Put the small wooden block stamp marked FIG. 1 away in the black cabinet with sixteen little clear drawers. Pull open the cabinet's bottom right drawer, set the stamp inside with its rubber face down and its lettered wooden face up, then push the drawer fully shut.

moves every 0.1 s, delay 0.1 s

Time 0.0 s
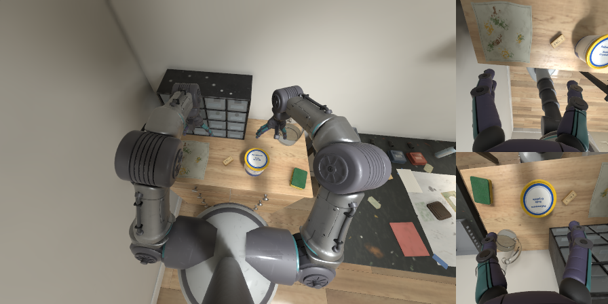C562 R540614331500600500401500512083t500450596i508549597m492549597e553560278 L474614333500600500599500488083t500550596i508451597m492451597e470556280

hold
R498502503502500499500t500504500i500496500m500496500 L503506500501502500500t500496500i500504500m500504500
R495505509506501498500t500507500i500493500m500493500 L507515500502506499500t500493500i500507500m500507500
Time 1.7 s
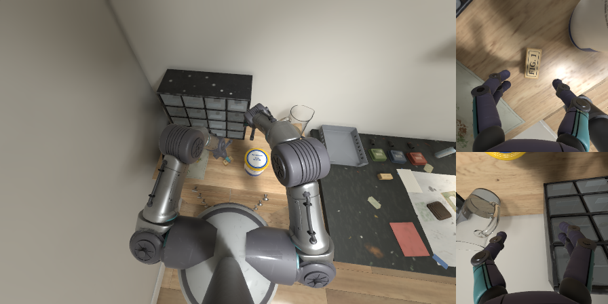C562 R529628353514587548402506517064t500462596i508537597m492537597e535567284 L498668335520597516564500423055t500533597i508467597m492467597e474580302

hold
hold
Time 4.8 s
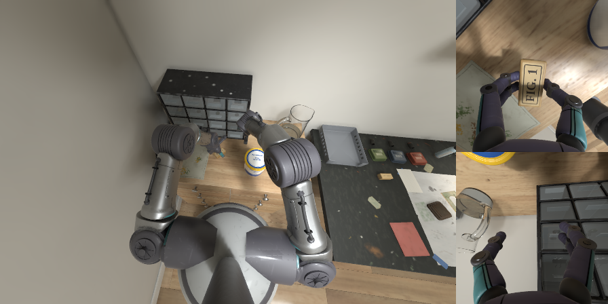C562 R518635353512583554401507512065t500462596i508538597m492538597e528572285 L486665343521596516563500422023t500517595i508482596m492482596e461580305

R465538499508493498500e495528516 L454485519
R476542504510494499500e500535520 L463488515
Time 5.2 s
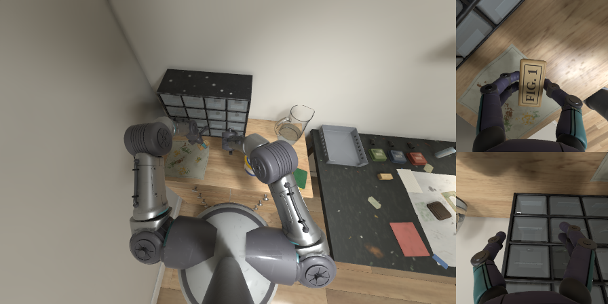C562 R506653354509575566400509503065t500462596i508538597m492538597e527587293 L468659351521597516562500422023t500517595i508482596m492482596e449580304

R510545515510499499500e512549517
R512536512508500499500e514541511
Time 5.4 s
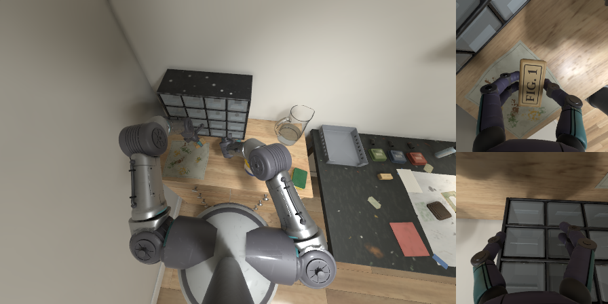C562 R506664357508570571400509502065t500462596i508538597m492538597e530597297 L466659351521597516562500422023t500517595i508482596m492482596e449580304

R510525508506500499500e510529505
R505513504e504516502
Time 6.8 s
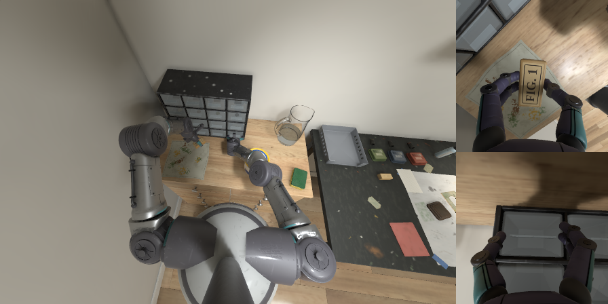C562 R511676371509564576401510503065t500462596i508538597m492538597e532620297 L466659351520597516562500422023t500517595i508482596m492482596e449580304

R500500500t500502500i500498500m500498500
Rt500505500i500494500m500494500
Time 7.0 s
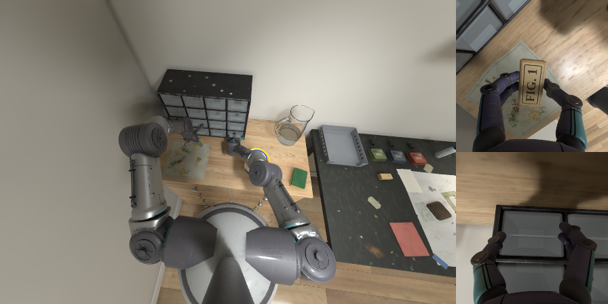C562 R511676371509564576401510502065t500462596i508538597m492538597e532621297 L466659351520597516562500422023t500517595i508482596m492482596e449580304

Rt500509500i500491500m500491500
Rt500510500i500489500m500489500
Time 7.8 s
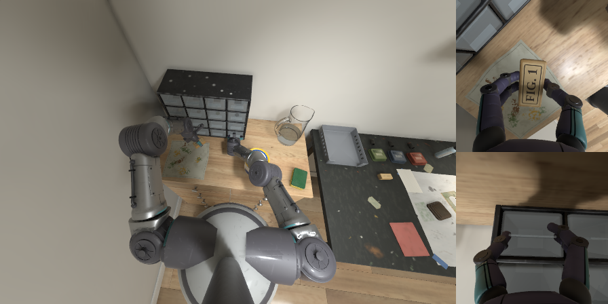C562 R511676371509564576401510503043t500470596i508518596m492532597e532621296 L466659351520597516562500422023t500517595i508482596m492482596e449580304

R499500499t500527492i500483494m500471493
R498500495t500528490m500468492
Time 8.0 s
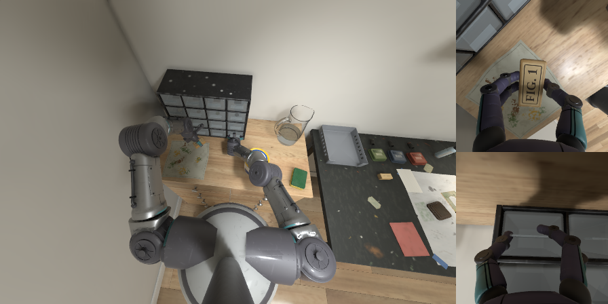C562 R511676371509564576401510503037t500472596i508507592m492532597e532621297 L466659351520597516562500422023t500517595i508482596m492482596e448580304

R497499489t500526492i500496499m500469493
R497499484496500501500t500523494i500502502m500473495
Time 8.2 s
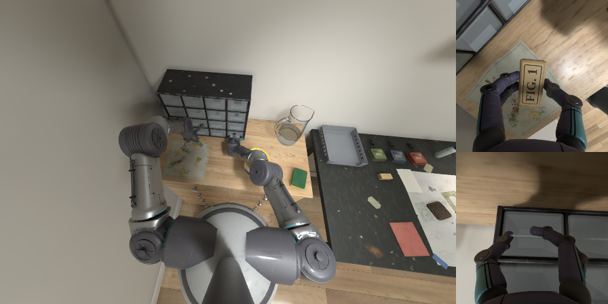C562 R511676369509564576401510503034t500472596i508502590m492532597e533618297 L466659351520597516562500422023t500517595i508482596m492482596e448580304

R496499480491500501500t500519496i500506503m500476496 L500499500500501500500
R496498475487500501500t500517497i500506503m500478497
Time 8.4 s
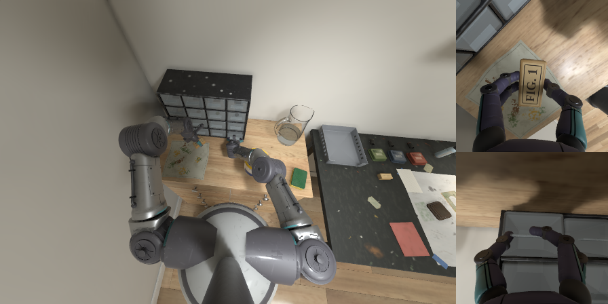C562 R510676365508569572400510502036t500472596i508504592m492532597e534613299 L466659352520597516562500421023t500517595i508482596m492482596e448580304

R495498471484500502500t500515497i500506502m500479497
R495498470483500502500t500514498
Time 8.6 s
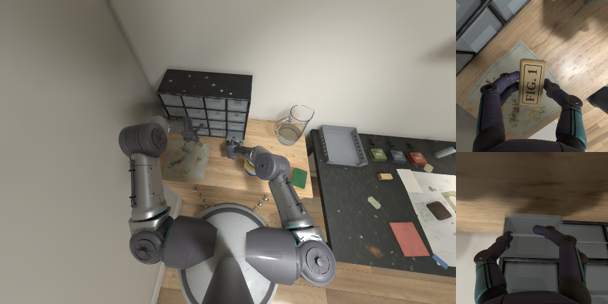C562 R509676359507577563400509501038t500471596i508508594m492532597e536608299 L466659352521597516562500421023t500517595i508482596m492482596e448580304

R495498470483500502500t500515498m500478497
R496498470483500502500t500519496i500499499m500477496e511490502 L499500499
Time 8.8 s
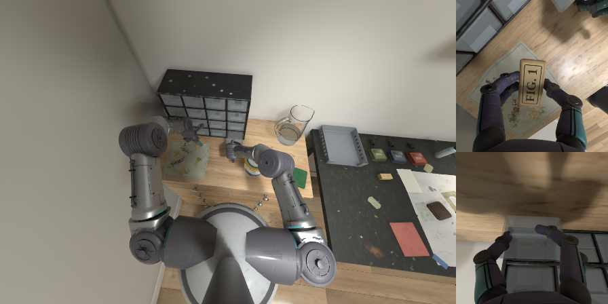C562 R509676352506584553400507500039t500470596i508510594m492532597e538605300 L466659352521597516562500421023t500517595i508482596m492482596e449580304

R496498471483500502500t500521496i500497499m500475496e511492501
R497498477486500501500t500524494i500495498m500474495e508494500
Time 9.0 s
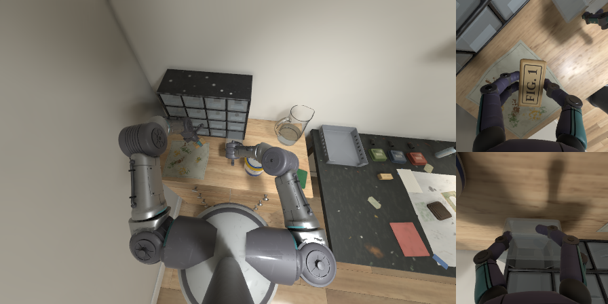C562 R508675346505591542400506499039t500471596i508509594m492532597e541603300 L466659351521597516562500421023t500517595i508482596m492482596e448580304

R498498484491500501500e505498501
R498499491495500501500i500498499
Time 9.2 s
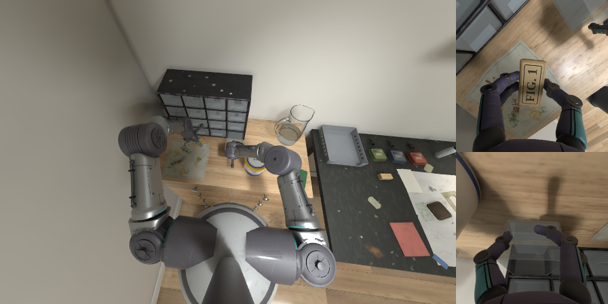C562 R508675342504593535400505499037t500471596i508506593m492532597e542602300 L466659351521597516562500421023t500517595i508482596m492482596e448580304

Rt500522495i500501501m500476496
Rt500520496i500503502
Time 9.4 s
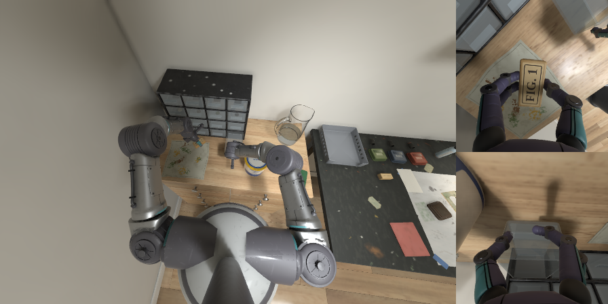C562 R507675341504594534400504499037t500471596i508506593m492532597e542602300 L466659351521597516562500421023t500517595i508482596m492482596e448580304

Rt500519496i500504502m500478497
Rt500514498i500502501m500483498
Rt500505500i500500499m500494500
Rt500499500i500498499m500501500
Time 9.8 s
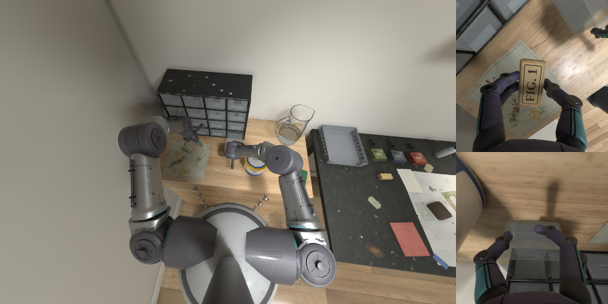C562 R507675341504594534400504499039t500470596i508508594m492532597e542602300 L466659351521597516562500421023t500517595i508482596m492482596e448580304

R499500499i500499499
Ri500501500m500501500
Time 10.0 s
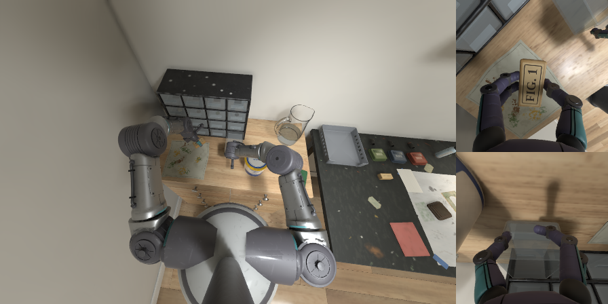C562 R507675341504594534400504499041t500468596i508507593m492533597e542602300 L466659351521597516562500421023t500517595i508482596m492482596e448580304

Rt500501500m500501500
Rt500498500i500504500m500503500
Rt500494500i500510502m500506500
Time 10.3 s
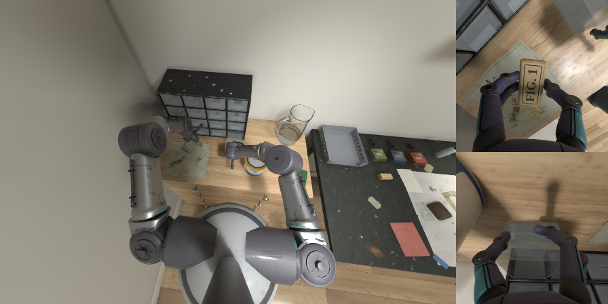C562 R507675341504594534400504499042t500468596i508508593m492534597e542602300 L466659351521597516562500421023t500517595i508482596m492482596e448580304

Rt500493500i500517503m500506500
Rt500496500i500519503m500504500
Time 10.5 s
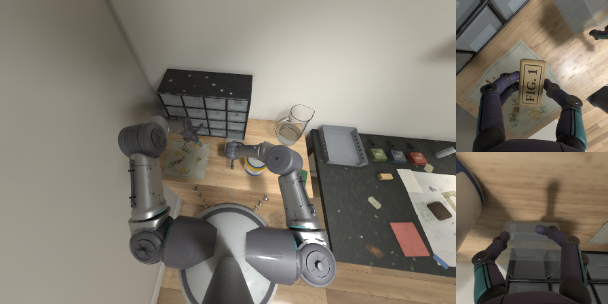C562 R507675341504594534400504499049t500465596i508513594m492537597e542602300 L466659351521597516562500421023t500517595i508482596m492482596e448580304

Rt500499500i500518502m500501500
Rt500502500m500498500
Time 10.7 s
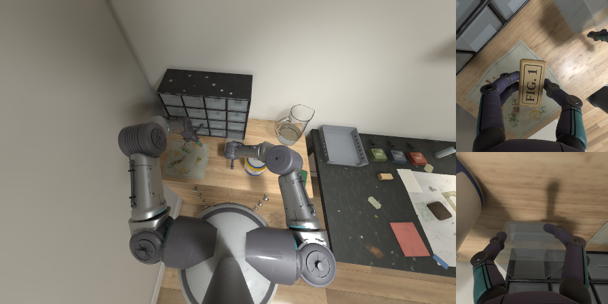C562 R507675341504594534400504499059t500462596i508525596m492539597e542602300 L466659351521597516562500421023t500517595i508482596m492482596e448580304

Rt500503500i500507500
Rm500497500
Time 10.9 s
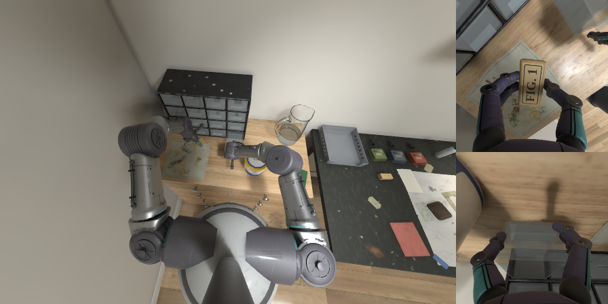C562 R507675341504594534400504499061t500463596i508532597m492538597e542602300 L466659351521597516562500421023t500517595i508482596m492482596e448580304

R500499499m500497500
Rm500497500
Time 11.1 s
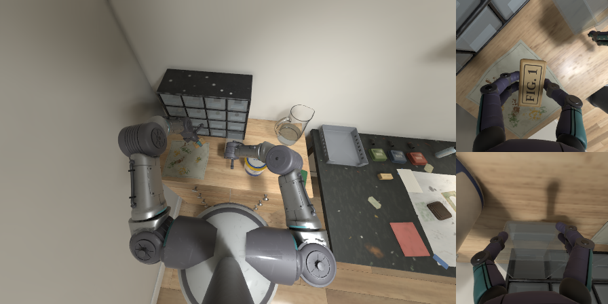C562 R507675341504594534400504499059t500465596i508534597m492536597e542602300 L466659351521597516562500421023t500517595i508482596m492482596e448580304

R500498498
R498488493
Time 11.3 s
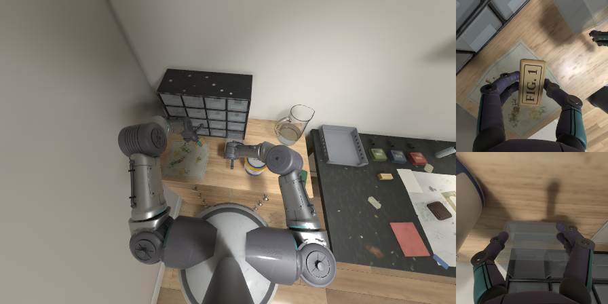C562 R507674340504594534400504499058t500465596i508534597m492535597e542602300 L466659351521597516562500421023t500517595i508482596m492482596e448580304

R495475489 L502499500
R497461491 L513500501
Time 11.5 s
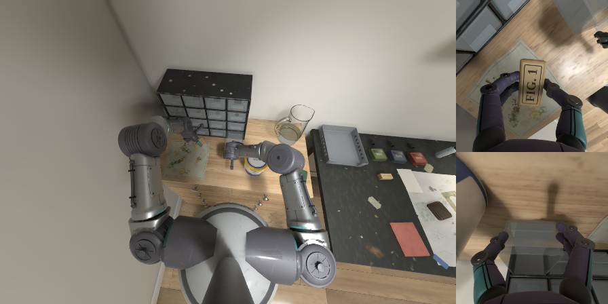C562 R506669338504594534400504499058t500465596i508534597m492535597e543597299 L466659351521597516562500421023t500517595i508482596m492482596e449580304

R503450495 L525501503
R517450497e524467491 L538501504
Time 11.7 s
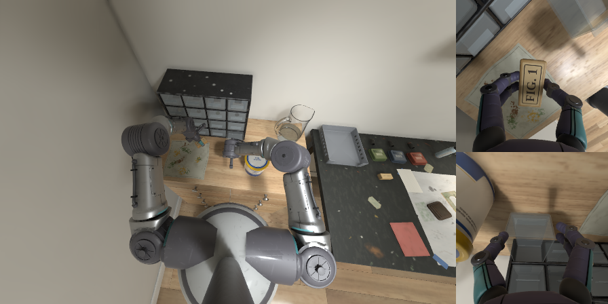C562 R507659337504594534400504499058t500465596i508534597m492535597e545589298 L471659352521597516562500421023t500517595i508482596m492482596e453581305

R530456497e534472489 L547502505
R541465495e540476485 L551502506500499500500
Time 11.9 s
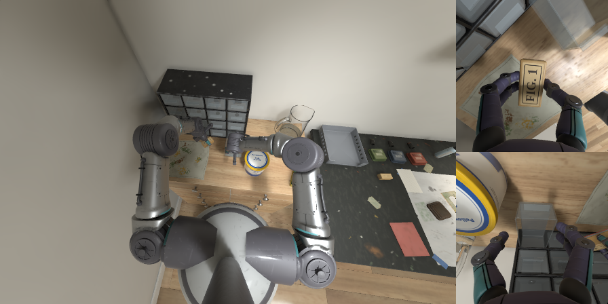C562 R513649337504594534400504499058t500465596i508534597m492535597e553583295 L481660353520597516562500421023t500517595i508482596m492482596e460583306

R547473493e543481482 L551502505
R550477492e544485479 L551501505
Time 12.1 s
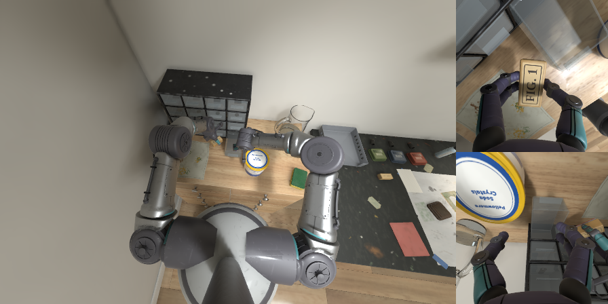C562 R523643335504594534400504499058t500465596i508534597m492535597e562578291 L492660355520597516562500422023t500517595i508482596m492482596e468586306

R549478493e541489477 L548502506
R540483494e533494479 L539502504
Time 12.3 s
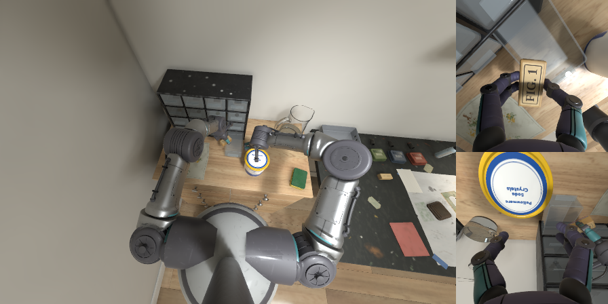C562 R534638334503594534400504499058t500465596i508534597m492535597e571576286 L503661356520597516562500422023t500517595i508482596m492482596e475591306

R528488495e522497484 L527501503
R514493497e511499492 L514500501
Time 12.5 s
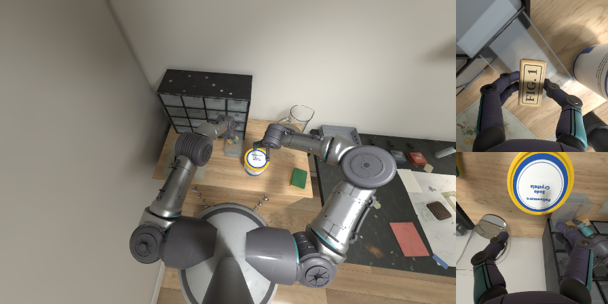C562 R540636332503594534400504499058t500465596i508534597m492535597e577575282 L510661357520597516562500422023t500517595i508482596m492482596e479595305

L504499500
hold
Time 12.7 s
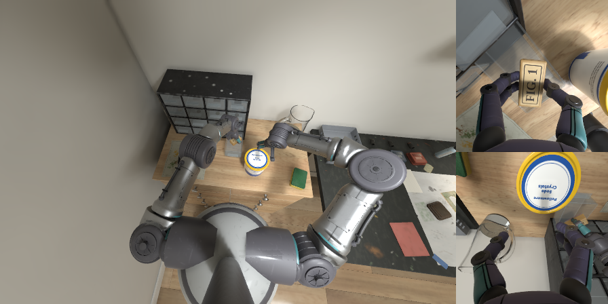C562 R541635332504594534400504499058t500465596i508534597m492535597e578575282 L511661357520597516562500422023t500517595i508482596m492482596e480595305

hold
hold
L500510500
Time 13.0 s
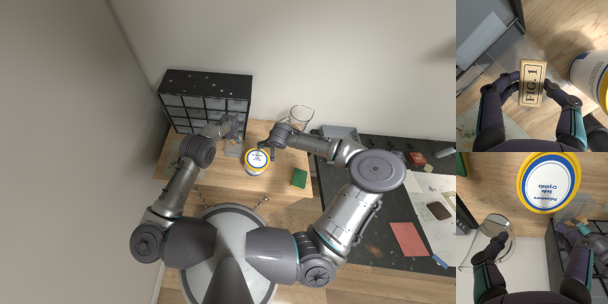C562 R541635332504594534400504499058t500465596i508534597m492535597e578575282 L511661357520597516562500422023t500517595i508482596m492482596e480595305

L500522500
L500528500
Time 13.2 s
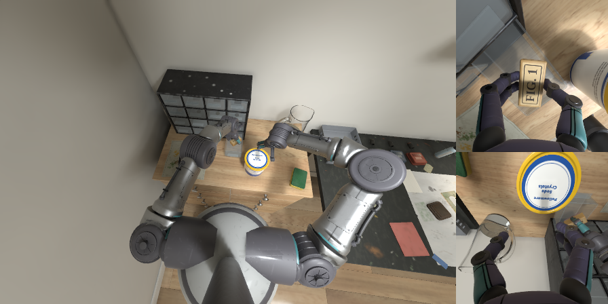C562 R541635332504594534400504499058t500465596i508534597m492535597e578575282 L511666357520597516562500422023t500517595i508482596m492482596e480599306

R500500500 L499528500t500488496m500512496
L499524500
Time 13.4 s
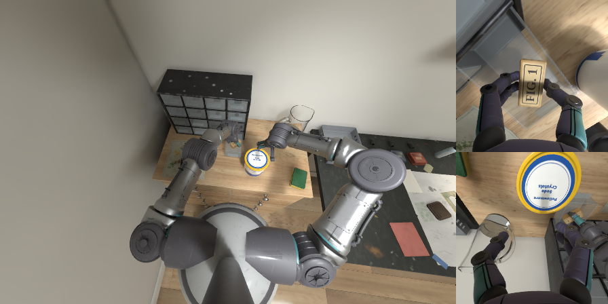C562 R541635332504594534400504499058t500465596i508534597m492535597e578575282 L511672357520597516562500422023t500517595i508482596m492482596e480604306

L500519500
L501513499
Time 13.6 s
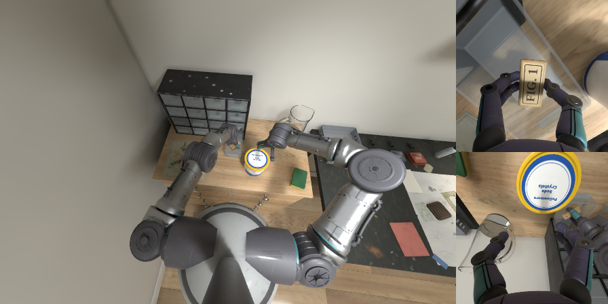C562 R541635332504594534400504499058t500465596i508534597m492535597e578575282 L511676357520597516562500422023t500517596i508483596m492483596e480609306

L500509499
hold
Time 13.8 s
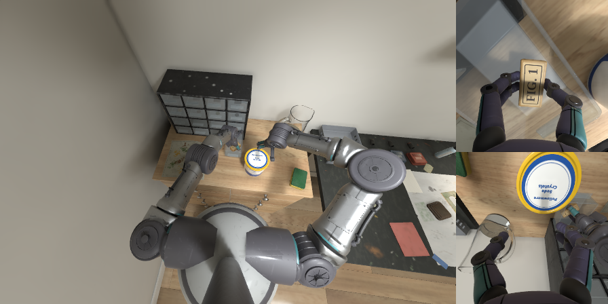C562 R541635332504594534400504499058t500465596i508534597m492535597e578575282 L511679357520597516562500422023t500517596i508483596m492483596e480611306

L500501500
L500500500
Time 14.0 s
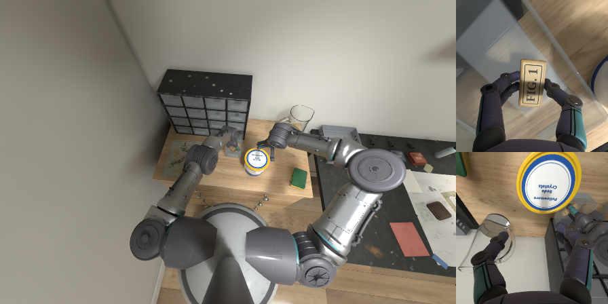C562 R541635332504594534400504499058t500465596i508534597m492535597e578575282 L511679357520597516562500422023t500517596i508483596m492483596e480611306

hold
Lt500490497i500508498m500508498
Lt500497499i500503499m500503499
Lt500501500i500499500m500499500
hold
Lt500501500i500499500m500499500
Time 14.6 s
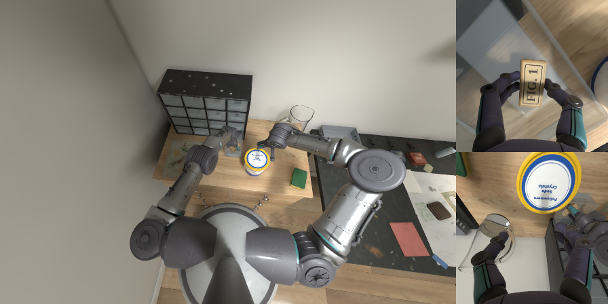C562 R541635332504594534400504499058t500465596i508534597m492535597e578575282 L511679357520597516562500422028t500520596i508480596m492480596e480611306

Li500499500m500499500
Lt500502500i500498500m500498500
hold
L500498500m500499500
L500491500t500501500
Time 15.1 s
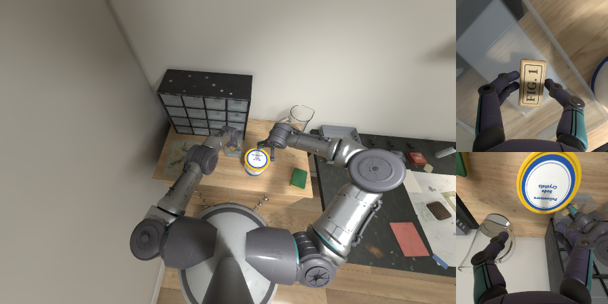C562 R541635332504594534400504499058t500465596i508534597m492535597e578575282 L511679357520597516562500422030t500521596i508479596m492480596e480611306

L500481500t500501500
L500470500
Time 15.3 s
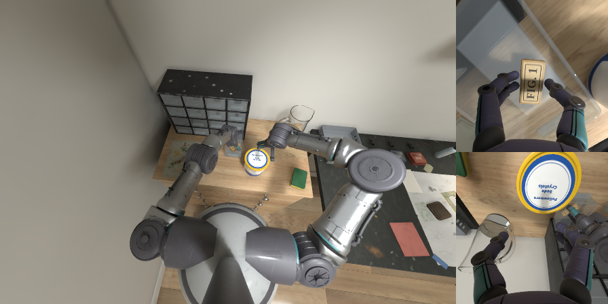C562 R541635332504594534400504499058t500465596i508534597m492535597e578575282 L511675357520597516562500422030t500521596i508479596m492480596e480607306

L499464497m500499500
L496470485501498499500
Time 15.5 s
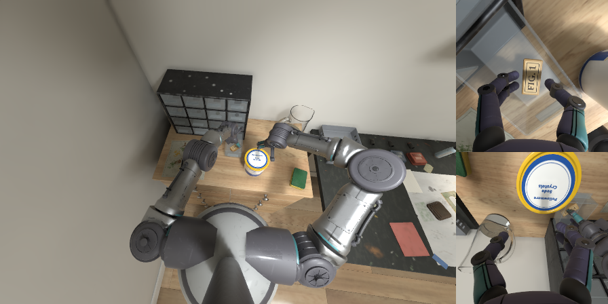C562 R541635332504594534400504499058t500465596i508534597m492535597e578575282 L511667356520597516562500422031t500522596i508479596m492479596e480599306

L492481471501497499500
L489493460502496498500
